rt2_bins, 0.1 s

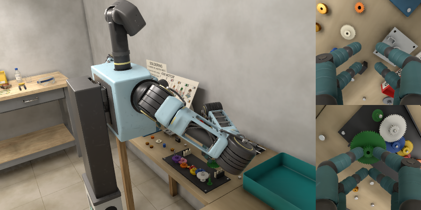R 354 -146 89, 1 0 -100, -82 57 -1, 11, tips 19 -14 131, 19 14 131, -19 7 129, -19 -8 129. L 337 277 91, 0 0 -100, 76 64 0, 20, tips 18 18 131, 19 -18 131, -19 -18 131, -19 18 131. Base. Camera -249 -930 727, 39 85 -36, 89 -45 -8

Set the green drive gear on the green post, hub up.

0 126 128 125 128 128 122 255 128 128 128 128 128 128 128 128 128 128 128 128 128 128 128 128 128 128 208 128 128 128 128 128 128 128 128 128 128 128 128 128 128 128
